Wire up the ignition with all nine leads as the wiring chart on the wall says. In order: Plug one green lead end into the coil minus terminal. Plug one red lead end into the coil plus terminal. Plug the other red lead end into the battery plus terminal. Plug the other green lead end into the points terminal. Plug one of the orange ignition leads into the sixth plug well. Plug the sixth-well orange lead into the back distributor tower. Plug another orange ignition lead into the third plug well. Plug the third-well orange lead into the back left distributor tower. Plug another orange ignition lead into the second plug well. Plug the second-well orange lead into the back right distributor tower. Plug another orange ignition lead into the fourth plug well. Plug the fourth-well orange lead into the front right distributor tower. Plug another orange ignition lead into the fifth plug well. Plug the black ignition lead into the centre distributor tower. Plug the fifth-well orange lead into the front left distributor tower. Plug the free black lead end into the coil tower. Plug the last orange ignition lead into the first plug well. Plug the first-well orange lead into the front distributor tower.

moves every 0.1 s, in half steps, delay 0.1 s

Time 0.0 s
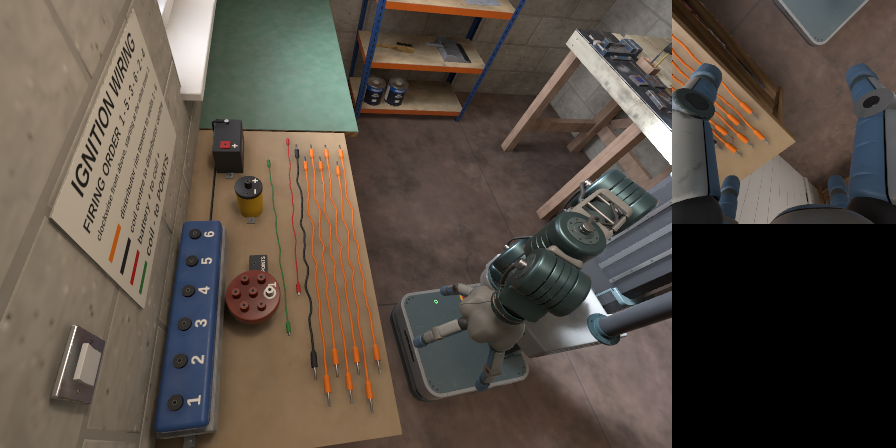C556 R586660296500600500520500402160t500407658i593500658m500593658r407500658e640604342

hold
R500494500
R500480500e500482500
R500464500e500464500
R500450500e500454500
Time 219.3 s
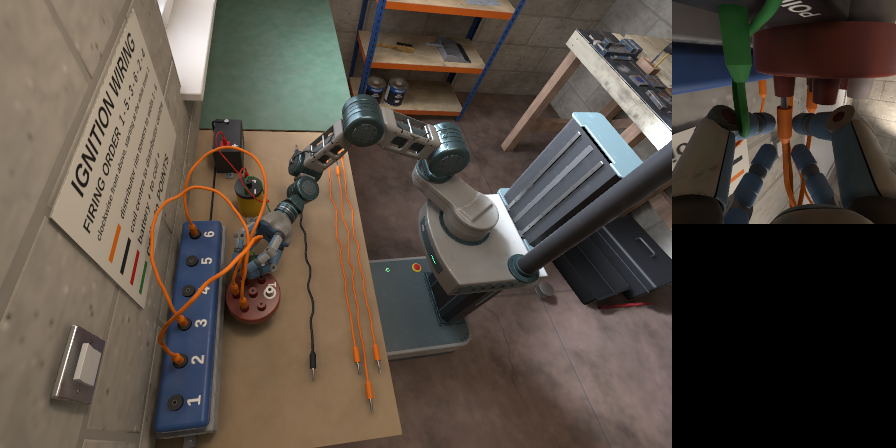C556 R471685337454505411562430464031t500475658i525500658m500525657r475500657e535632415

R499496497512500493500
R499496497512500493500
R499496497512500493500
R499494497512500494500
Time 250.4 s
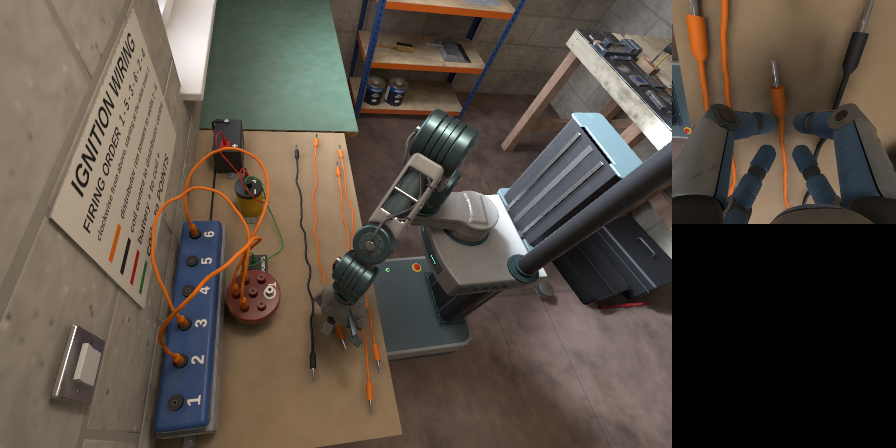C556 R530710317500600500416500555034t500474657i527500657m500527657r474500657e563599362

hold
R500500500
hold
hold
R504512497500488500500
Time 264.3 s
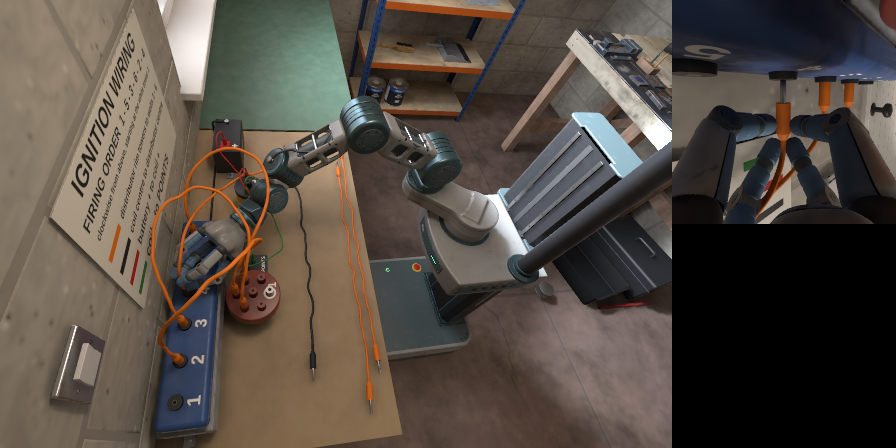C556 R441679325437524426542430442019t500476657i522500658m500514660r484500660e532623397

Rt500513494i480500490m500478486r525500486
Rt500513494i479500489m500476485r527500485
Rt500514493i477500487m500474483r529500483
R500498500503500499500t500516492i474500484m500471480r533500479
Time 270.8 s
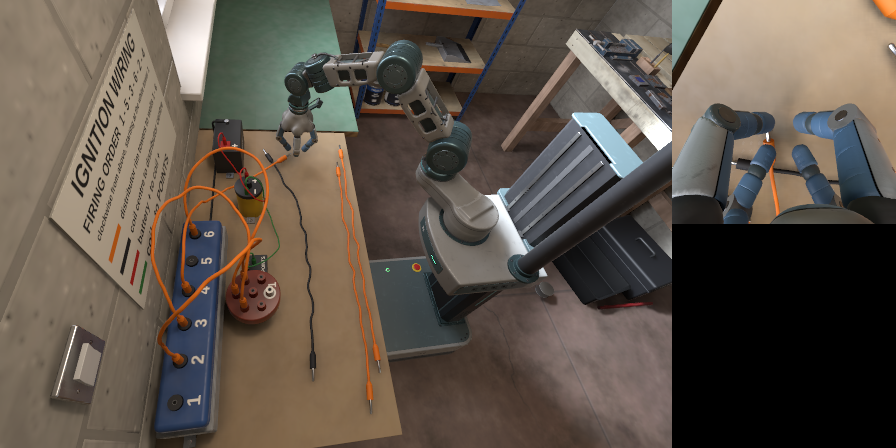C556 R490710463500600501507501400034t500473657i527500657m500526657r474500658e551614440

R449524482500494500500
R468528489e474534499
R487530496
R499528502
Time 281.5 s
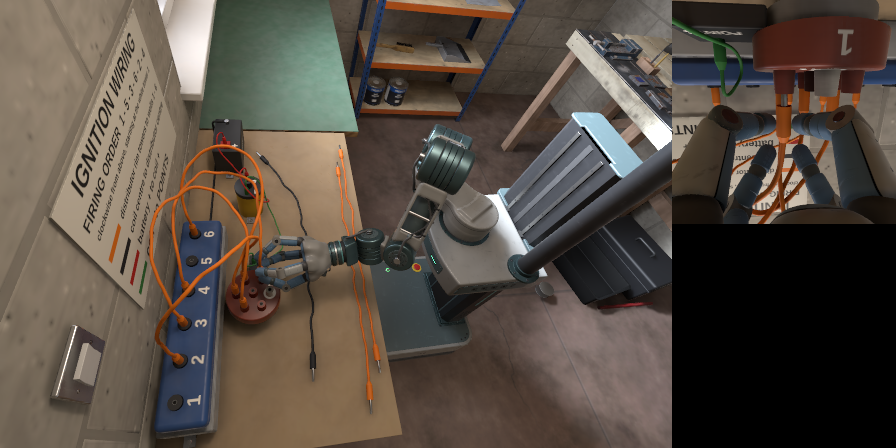C556 R482684336404518479503431428032t500475658i525500658m500526658r474500658e573618372

R499492502504500487500t500501500i499500500
hold
Rr501500500
hold
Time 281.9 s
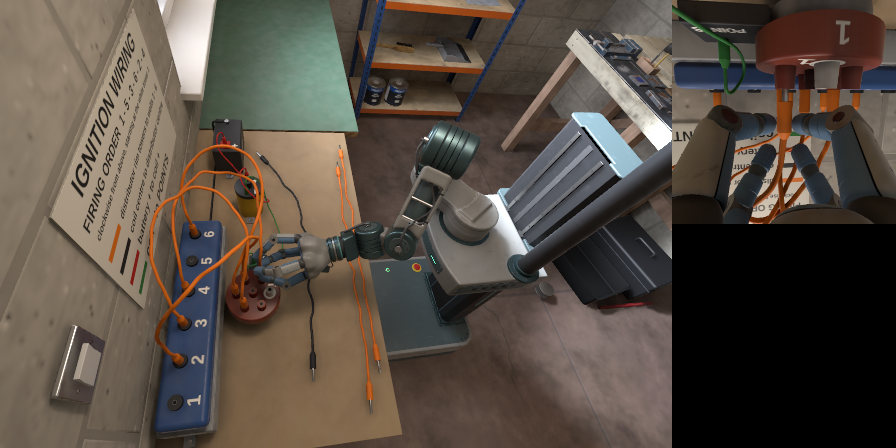C556 R482683336406526479498432427031t500476658i525500658m500525658r475500657e573613375

hold
Rt500506500i495500500m500495500r505500500
hold
Rt500506500i499500500m500495500r505500500
Rt500500499m500495500r505500500
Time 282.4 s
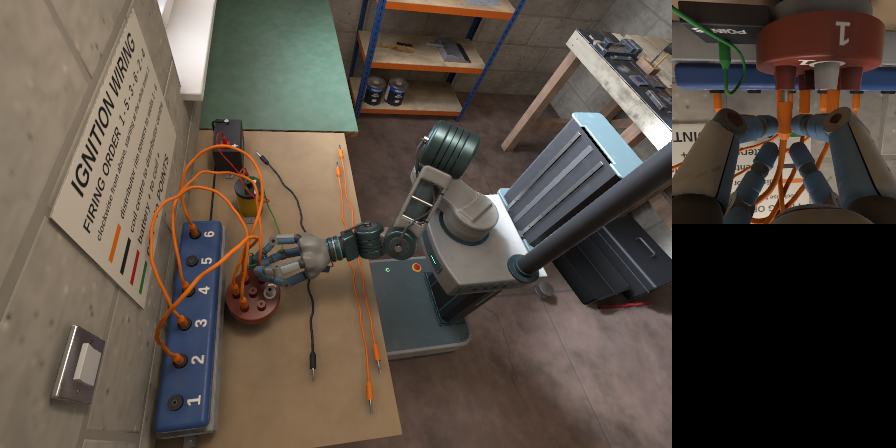C556 R482683336406526479498432427022t500479659i523500658m500521658r480500658e573613375

Rm500495500r505500500
Rm500495500r505500500
Rm500494500r506500500
Rm500494500r506500500
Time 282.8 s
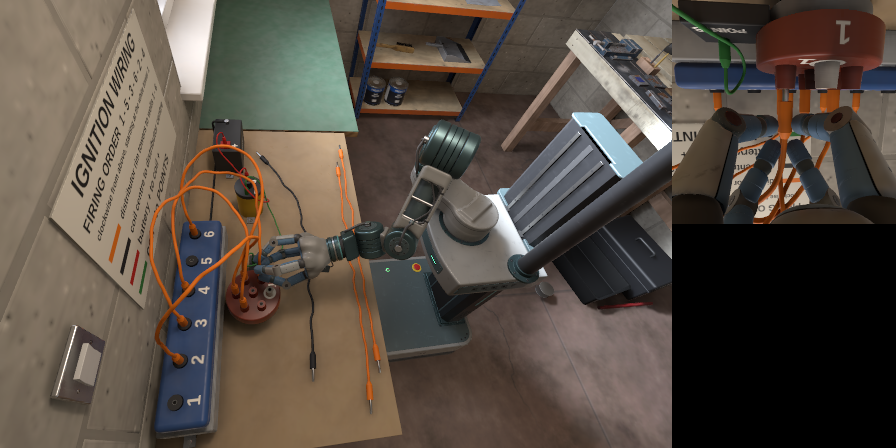C556 R482683336406525479498432427019t500478658i524500658m500516658r483500659e573613375

Rm500493499r507500499
Rm500491498r502500498
Rt500511495i482500492m500481489r520500489
Rt500521489i467500481m500466477r535500477
Rt500528483i458500470m500457464r544500465
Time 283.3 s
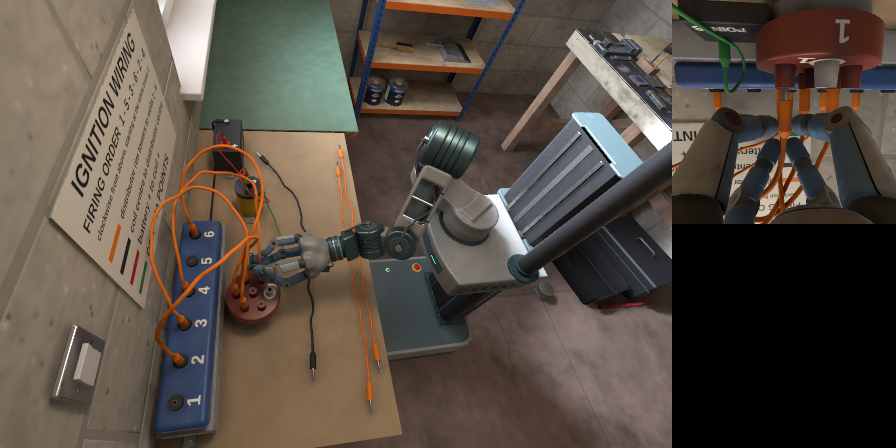C556 R482683336406525479498432427013t500481656i521500657m500513659r485500658e573613375

hold
R498504499501500498500t500525484i461500471
R498510499
R497516501501500498500
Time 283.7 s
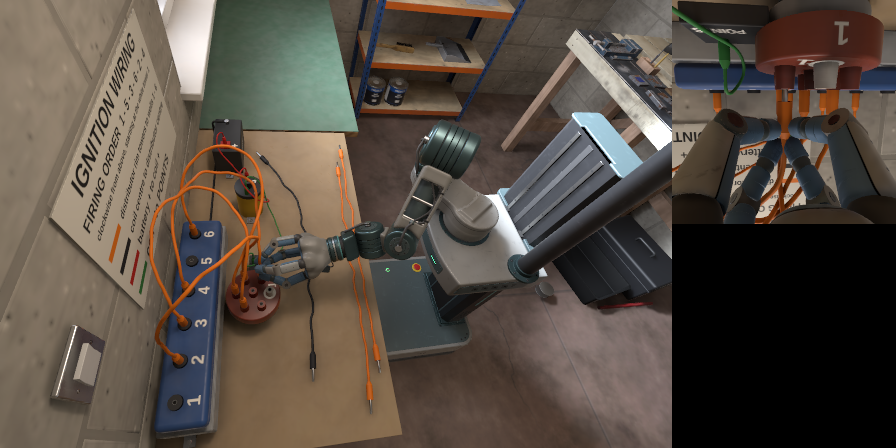C556 R482683336406526479497432427009t500483655i519500657m500511658r487500658e573613375

R497522501502500496500
R497526501
R497532501t500522486i463500473m500461468r540500468
R497538501t500519489i468500479m500465474r536500474
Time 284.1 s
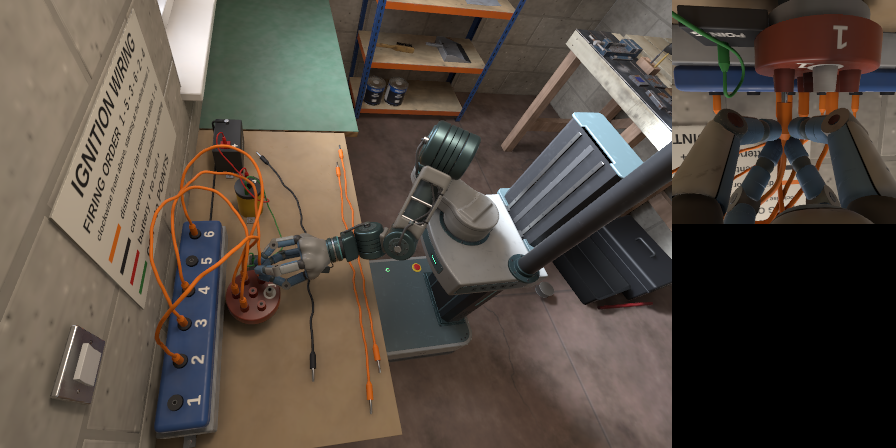C556 R482684336406526479497432427009t500484655i519500656m500511658r487500658e572614374

R497536501t500516492i473500483m500470479r531500479
R499528502t500513493i477500486m500474482r528500482
Rt500510495i481500490m500478486r524500486
hold
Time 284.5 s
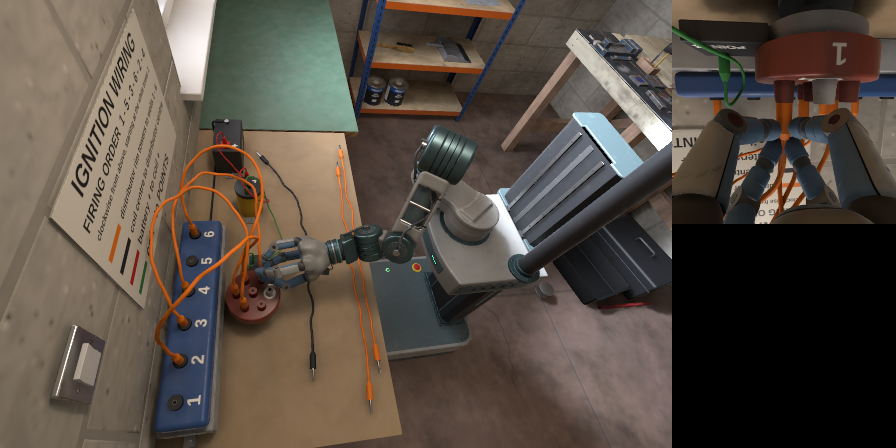C556 R482686336406525479498431427010t500483655i519500656m500512658r486500658e572616373

Rt500512494i479500488m500476484r526500484
Ri478500488m500475484r527500484
R497524501i477500487m500475483
R497514501t500508496i484500491m500483488r518500488
R499502502t500498500i497500498m500500496r501500496
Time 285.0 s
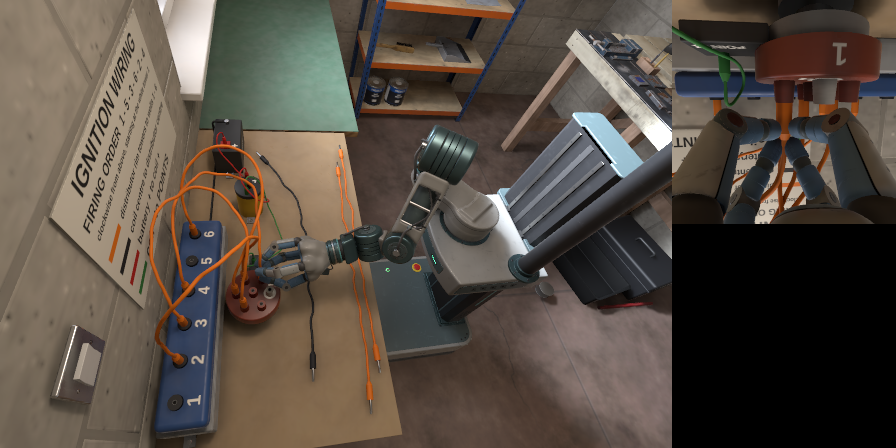C556 R482686336406526479497432427011t500483655i520500657m500512658r486500658e572615373

R499500502t500492502i506500501m500512499r489500499
Rt500491502i506500501m500514500r488500500
Rt500491502i506500501m500513500r489500501
R504498502t500496501i505500501m500506501r495500501
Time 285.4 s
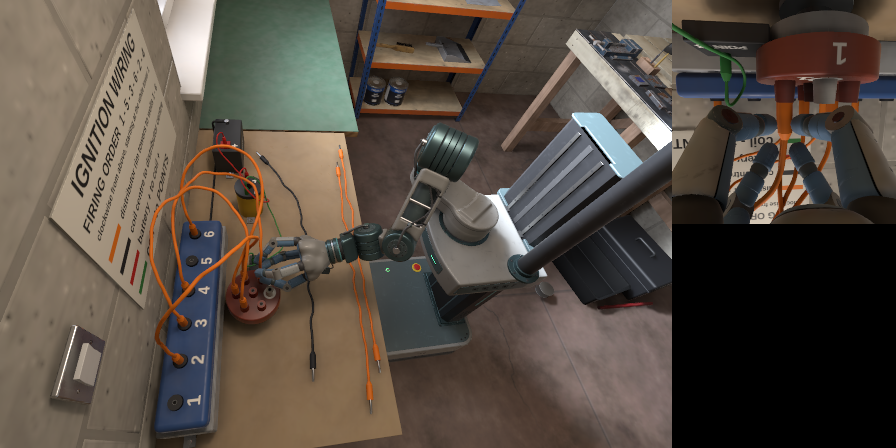C556 R482686336406528479496432426033t500474657i525500657m500525657r475500657e572614374

R527490504498500499500t500499500i502500500m500501500
R554482508495500496500t500501500i499500500r501500500
R581472501486506482500i499500500m500499500
R595466488475512468500t500501500
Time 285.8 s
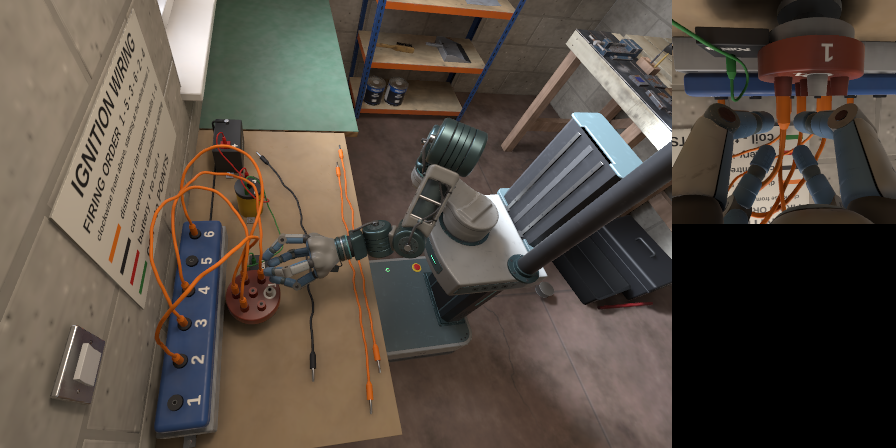C556 R492683337407532479492430430035t500473658i527500658m500527657r473500657e579609377

R597464465468518460500e550434544
R592468447465520457500e532448531
R583476429468524456500e514464511
R576480421468526456500e503478495
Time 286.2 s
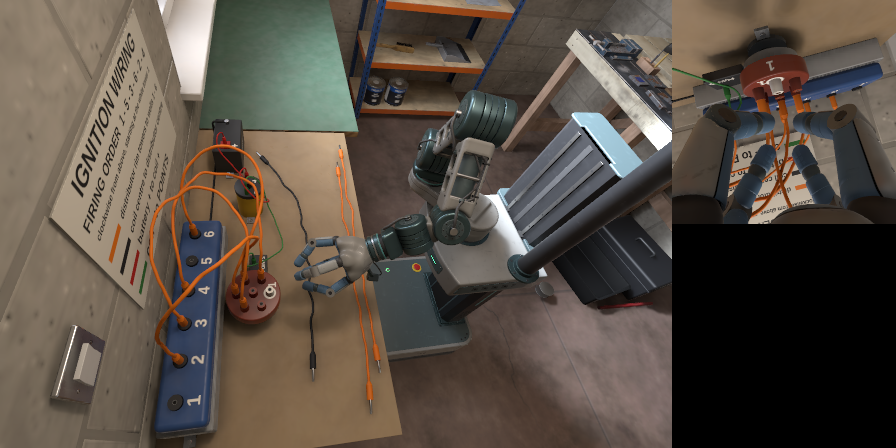C556 R511677328417552482462422450034t500473658i527500658m500527657r474500657e587598384

R569486416470528457500
R565494416472530457500
R562502417474532457500
R557510419476536457500
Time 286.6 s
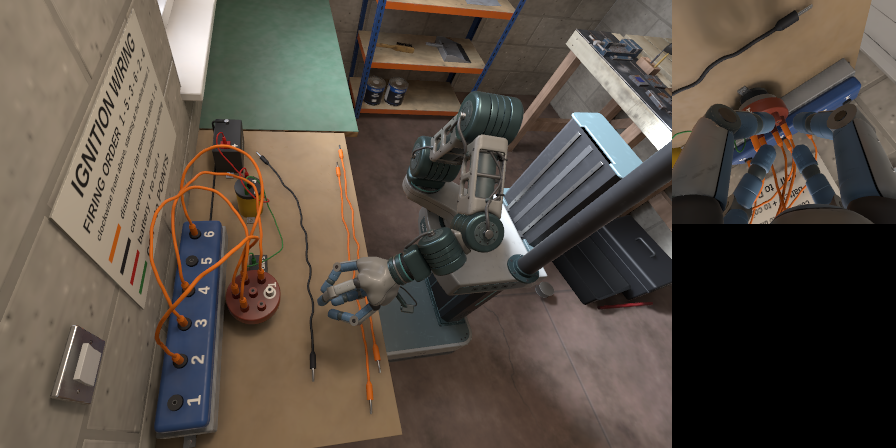C556 R525676311432572485431431477034t500473658i527500658m500527657r474500657e586598378

R553518421480536459500
R553524426481538462500
R551532431483540461500
R546538436485540462500
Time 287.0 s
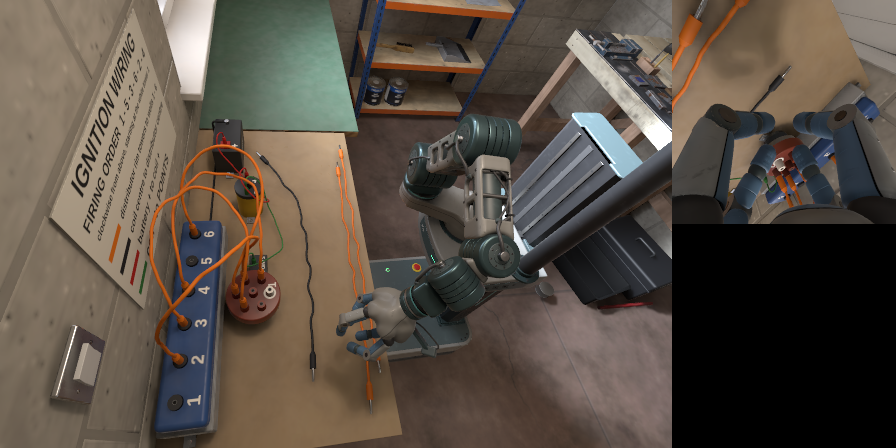C556 R537681296452587490412452508034t500473658i527500658m500527657r474500657e583602365

R543546443487542463500
R541552451490542462500
R538560458491544463500
R532566462495544464500
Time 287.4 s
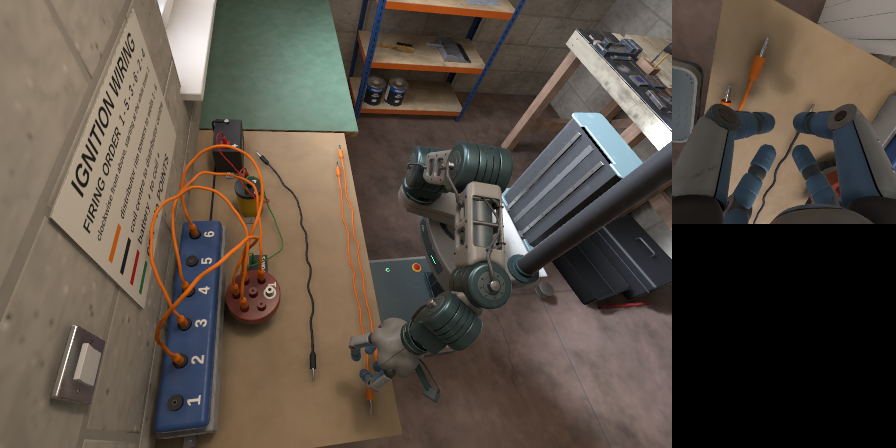C556 R546692285474596495410478539034t500473658i527500658m500527657r474500657e579609354

R526570473497544465500
R520570481499542466500e459558474
R511560492500534471500
R504546497501526480500
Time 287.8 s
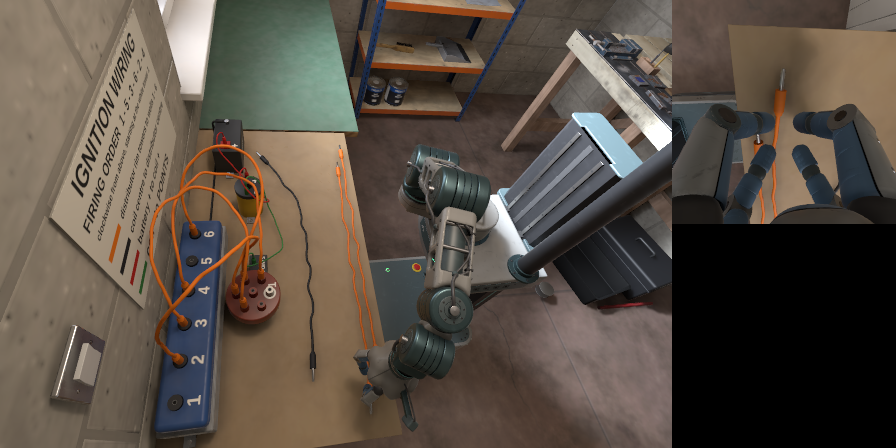C556 R551706281495600500423496563034t500473658i527500658m500527657r474500657e572620348

R500526500501514489500
hold
hold
R500500500498500499500
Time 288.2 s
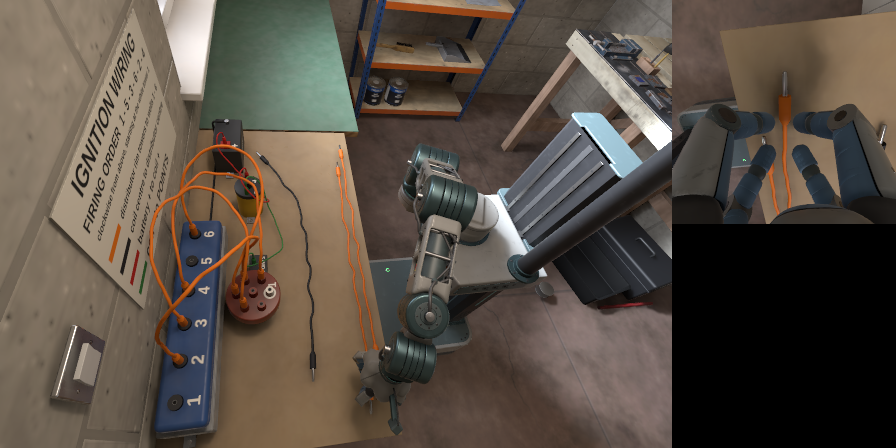C556 R551709281500600501427499568034t500473658i527500658m500527657r474500657e570622347

hold
hold
R500520500
R501538498
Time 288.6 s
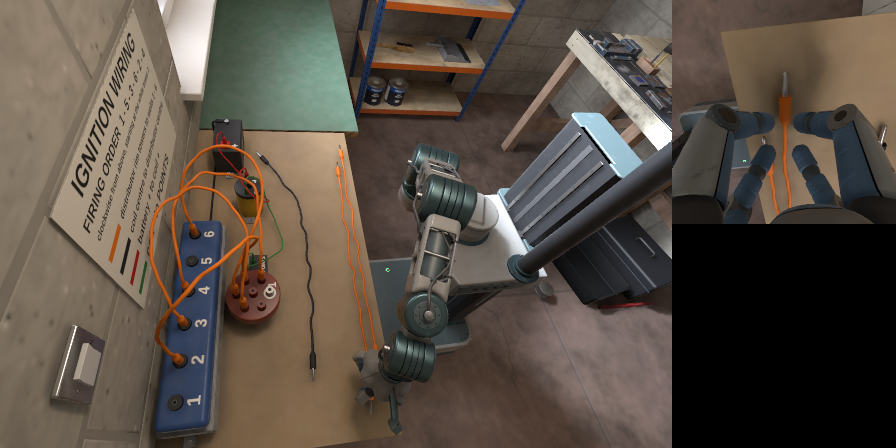C556 R551710281500600500427500568034t500473658i527500658m500527657r474500657e569622347

R501542498
R501532498
R500524500
R500520500
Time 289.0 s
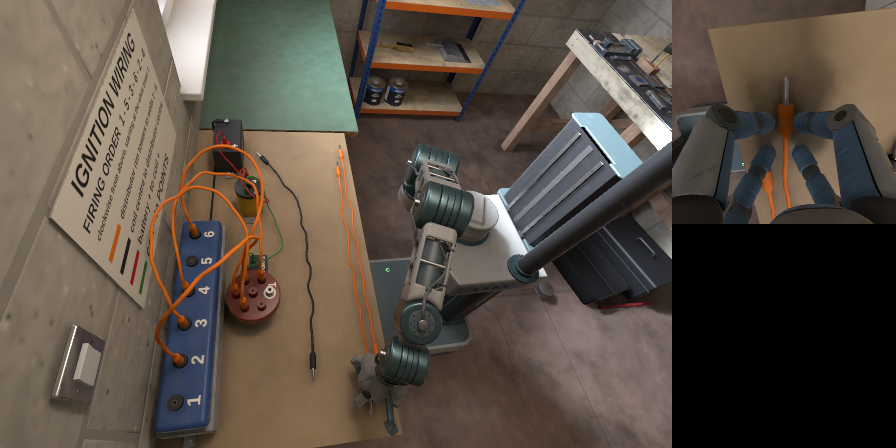C556 R552718280500600500427500568034t500473658i527500658m500527657r474500657e569625345

hold
hold
R500502500t500505500i495500500m500495500r505500500
hold
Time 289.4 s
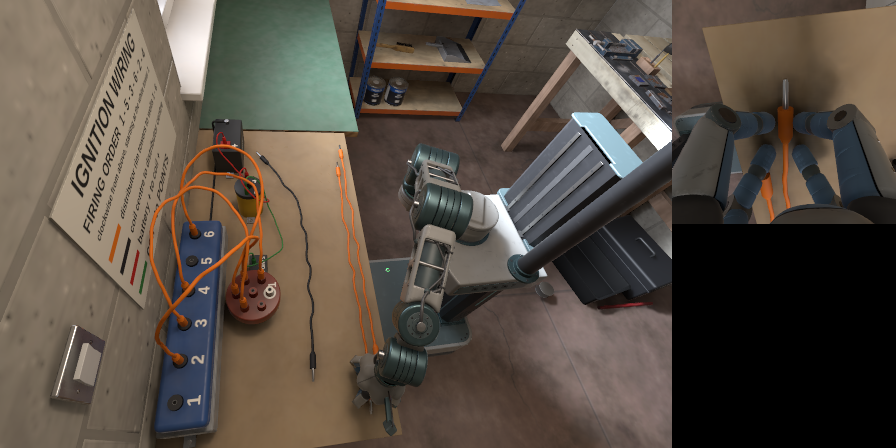C556 R552719280500600500427500568032t500474658i526500658m500526657r475500657e569626345

Rt500505500i495500500m500495500r505500500
Rt500505500i499500500m500495500r505500500
Rt500501500m500495500r505500500
Rt500500499m500495500r505500500
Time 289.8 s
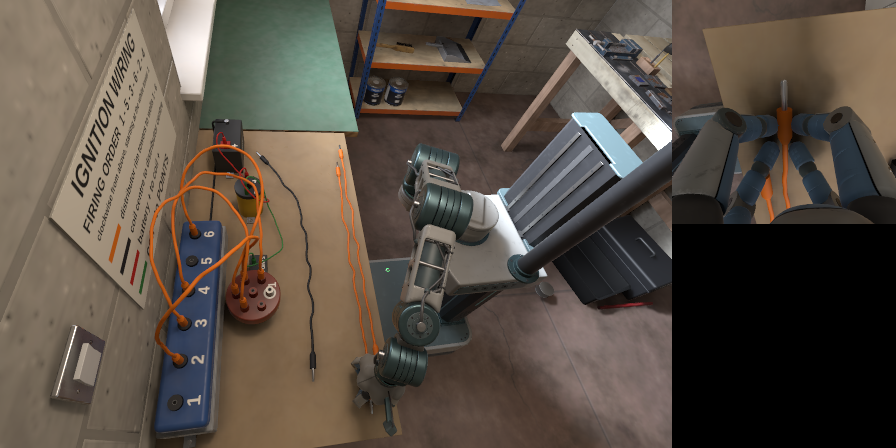C556 R552719280500600500427500568021t500479658i524500658m500519658r481500657e569626345

Rm500495500r505500500
Rm500494500r505500500
Rm500494500r505500500
Rm500496499r506500499
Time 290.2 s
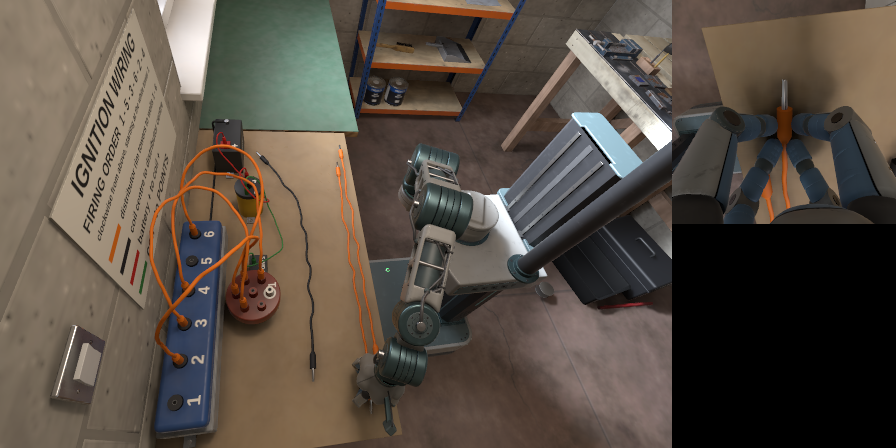C556 R551719280500600500427500568020t500478657i524500658m500517659r485500658e569626345

Rm500498499r507500499
Rt500503499i493500497m500491496r508500496
Rt500511495i481500491m500479489r520500489
Rt500519490i470500483m500468480r530500479
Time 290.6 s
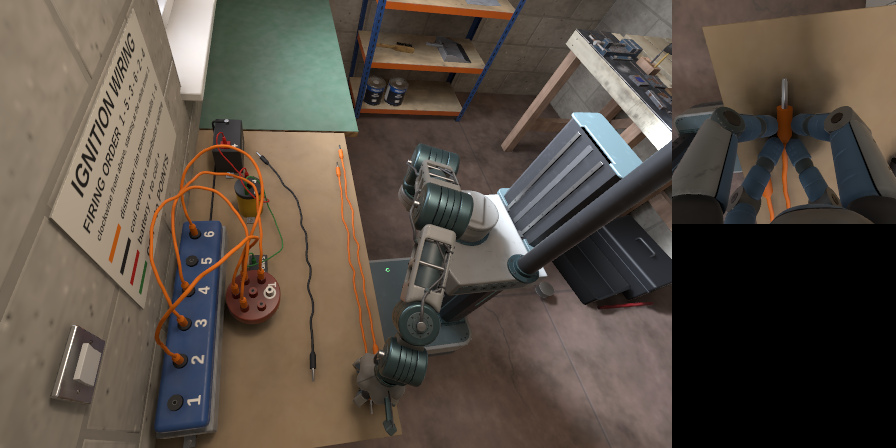C556 R551719280500600500427500568017t500480657i522500657m500515658r487500658e569626345

Rt500520489i468500481m500465476r534500476
hold
R500498500m500467477
R499474502497498501500
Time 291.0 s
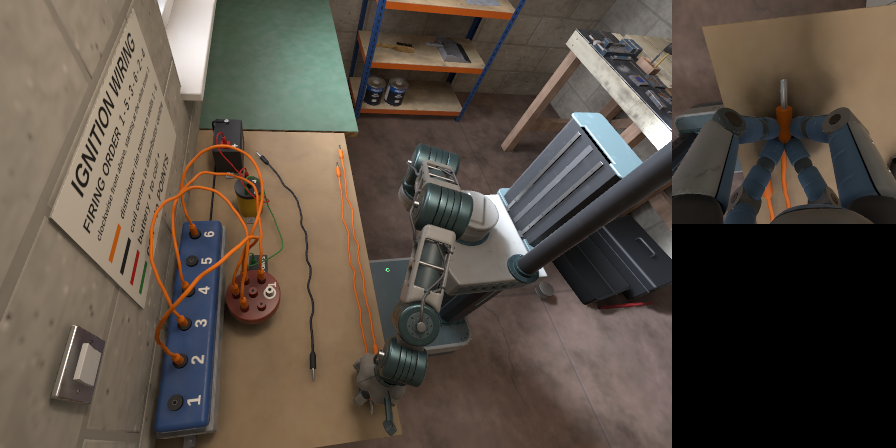C556 R551719280500600500427500568014t500482656i520500657m500514658r487500658e569626345

R496444509496494503500t500516492i473500484m500470480r530500480
R484426534492478512500t500512494i479500488m500475485r524500485
R469424560489464523500
R461424577485454531500
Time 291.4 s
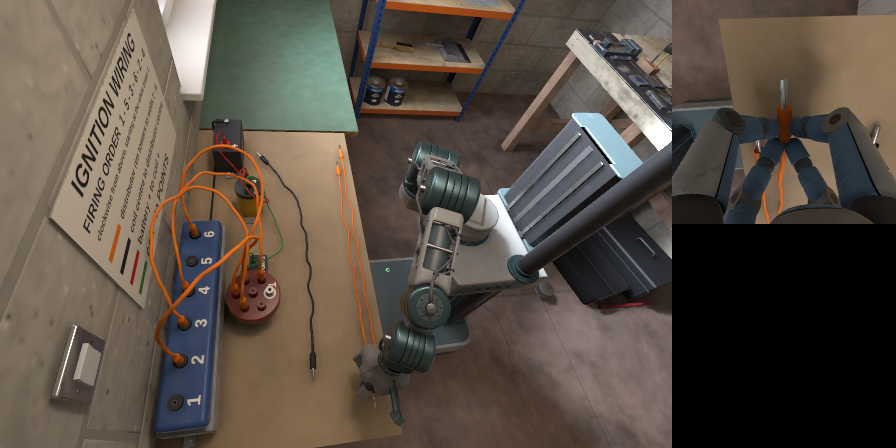C556 R548706286492600494418497557014t500481656i520500657m500514658r487500658e573616355

R461426581486452533500t500513493i477500487m500474483r526500483
R458436582489452537500t500512494i478500488m500475485r524500485
R453446584493454539500
R450458585496456540500e540462597
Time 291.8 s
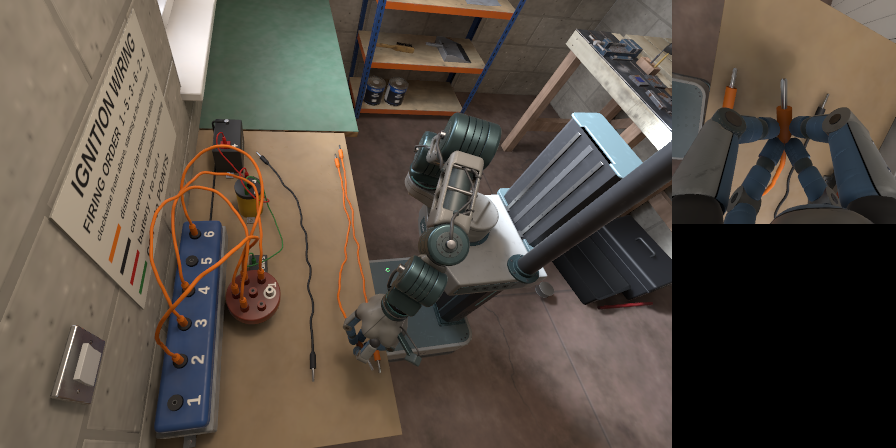C556 R539692303472594479406478528014t500481656i520500657m500514658r487500658e581603378

R448466586498456541500e534464592
R447474588500456542500t500513493i477500487m500474484r526500483e528466585
R444480589502458543500t500515492i474500485m500471481r529500481
R444482589504462546500t500517491i471500483m500468479r531500478
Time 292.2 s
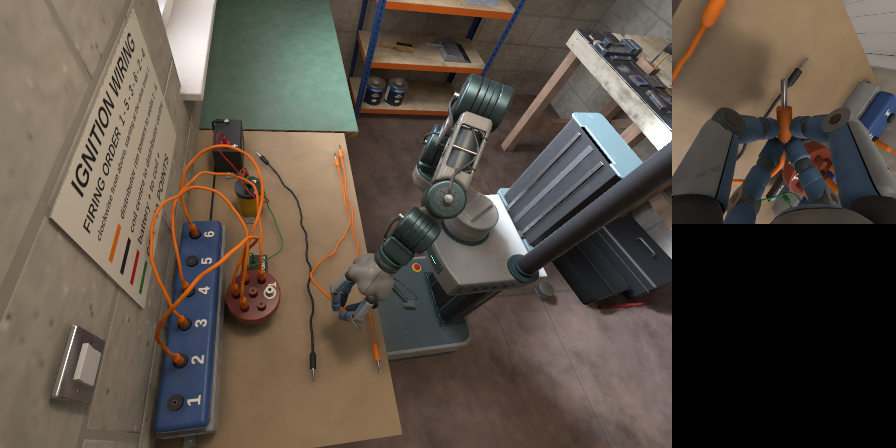C556 R527686321454582466413451500014t500481656i520500657m500514658r487500658e587596396

R445482587506464547500t500518490i470500481m500467477r533500476
R442484583508466548500t500516492i473500484m500470480r530500480
R439486581509466551500t500513493i477500487m500474484r526500483
R436490578511468552500t500515492i474500485m500471481r529500481
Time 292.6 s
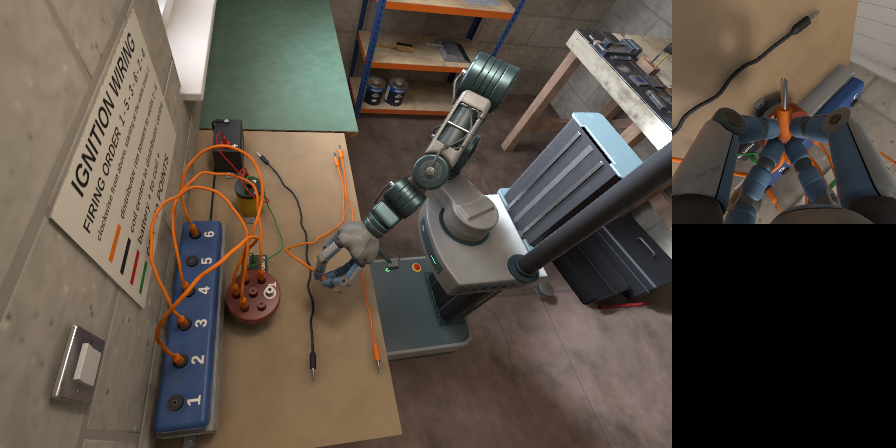C556 R515682338438565456438425477014t500481656i520500657m500514658r487500658e591594408

R435494575511470552500t500517491i471500483m500468479r531500478
R431498569512474553500t500518490i470500481m500467477r533500476
R430500566514476553500
R429500564515480556500
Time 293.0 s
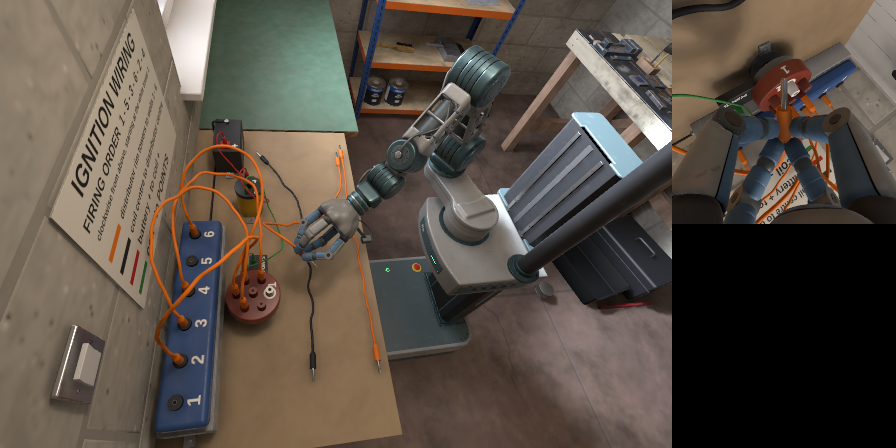C556 R501681352427544448475412461013t500482656i520500657m500514658r487500658e585596412

R425500564517482557500
R412498553517486557500
R398496537517488557500
R386496512516490554500e419598525
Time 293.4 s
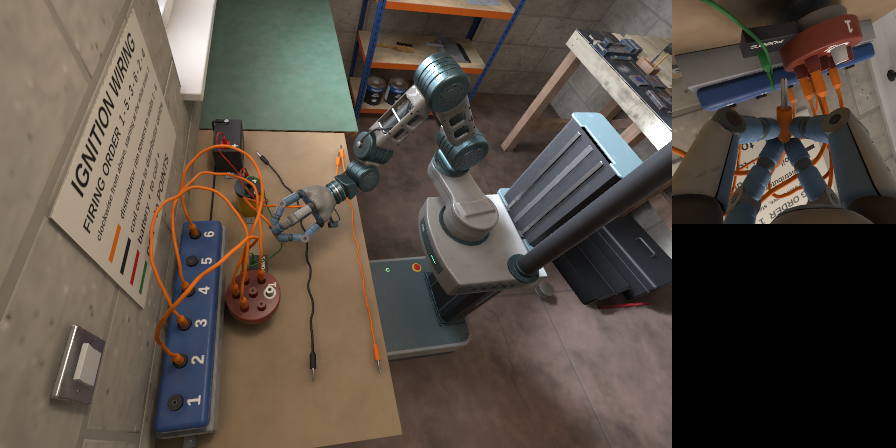C556 R482680363420520444514415449013t500482656i520500657m500514658r487500658e567608418

R380494487515494547500e425596504
R380492462513496537500
R384490446508498528500
R392488435506498516500
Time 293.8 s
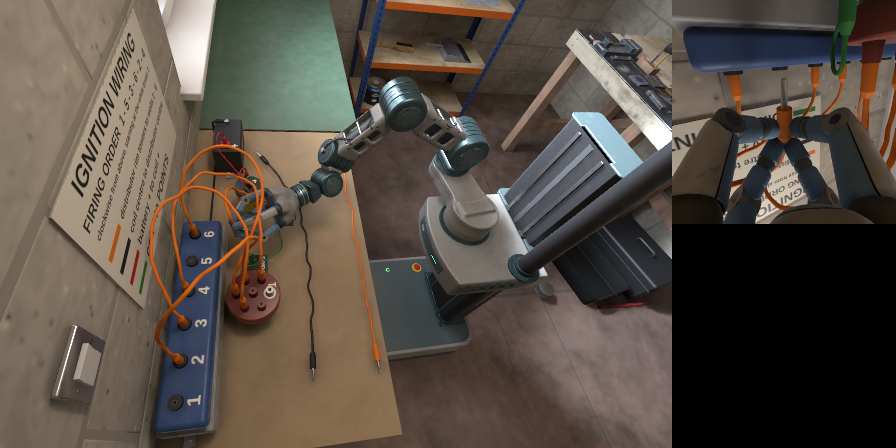C556 R458678358418502442538427443013t500482656i520500657m500514658r487500658e552625416

R403488429503500508500
R423488434503500504500
R443490448
R468492469
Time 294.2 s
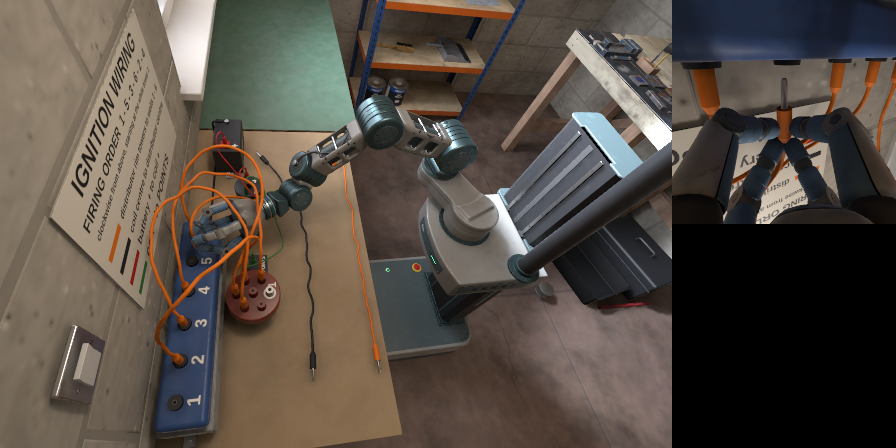C556 R441676347419500442541430442013t500482656i520500657m500514658r487500658e542630408

hold
Rt500516491i473500484m500470480r530500479
Rt500512494i479500488m500476485r524500484
hold
